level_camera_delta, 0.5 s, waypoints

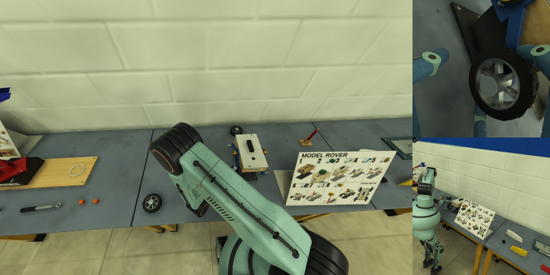R 130 705 320, 65 30 69, 76 -28 -59, 89, tips 0 -50 146, 47 26 146, -47 25 146. Base. Camera 767, 0 78 62, 100 0 0

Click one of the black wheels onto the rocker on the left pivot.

R495500500500500500486t500500501i451496487m548497487 B500500500
